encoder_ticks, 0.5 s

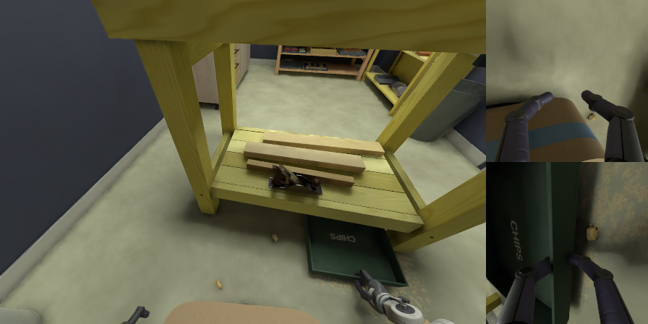R joints 49 45 -117 58 25 -20 -74, 366 -460 62, 53 -6 -85, -84 6 -53, 4, tips 0 -12 146, 0 9 146. L joints -3 55 -61 114 27 -47 -128, 176 320 154, 28 0 -96, 96 -1 28, 46, tips 0 31 146, 0 -31 146. Torso joints 23. Base. Head 4 46. Camera 220 5 881, 69 5 -72, 7 -100 0
2611,2562,722,2703,2333,1825,1209,4,0,-12,146,0,9,146,2017,2670,1350,3346,2357,1510,592,46,0,31,146,0,-31,146,23,0,0,2048,2091,2569

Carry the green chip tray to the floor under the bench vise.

2570,2464,752,2440,2318,1965,1276,0,0,17,127,0,-23,129,2017,2670,1350,3345,2357,1510,592,45,0,31,146,0,-31,146,23,0,0,2048,2091,2569
